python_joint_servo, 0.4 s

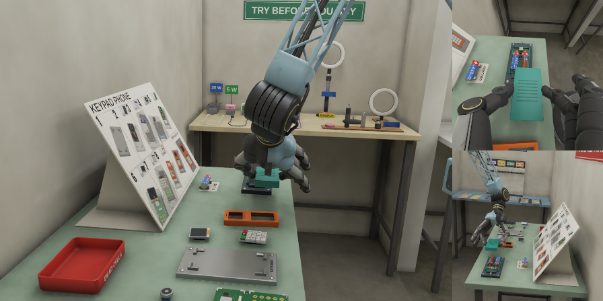R joints 27 32 18 122 113 -62 62, 526 -293 74, -23 -67 -71, -94 33 -1, 51, tips 0 -38 175, 30 95 177, 0 36 178, -30 95 177. Torso joints 475. Camera 834 568 387, -22 -94 -27, -97 22 2
arm.servo_j([0.469, 0.563, 0.318, 2.132, 1.975, -1.078, 1.075])
arm.gripper.move(0.051)
arm.move_thumb(0.000, -0.038, 0.175)
arm.move_index(0.030, 0.095, 0.177)
arm.move_middle(0.000, 0.036, 0.178)
arm.move_ring(-0.030, 0.095, 0.177)
torso.move(0.475)

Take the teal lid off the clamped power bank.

arm.servo_j([0.424, 0.588, 0.335, 2.123, 2.004, -1.103, 1.112])
arm.gripper.move(0.036)
arm.move_thumb(0.000, -0.006, 0.164)
arm.move_middle(0.000, -0.015, 0.155)
